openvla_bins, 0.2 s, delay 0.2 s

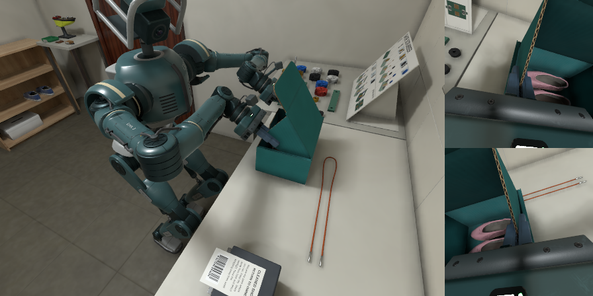R 161 -20 712, 79 62 1, -47 61 -63, 2. L 256 -149 857, 80 60 3, -41 58 -70, 3. Base. Camera 582, -4 -76 -64

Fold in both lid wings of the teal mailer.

128 128 128 128 129 129 57 128 128 128 128 128 128 7 128 128 128
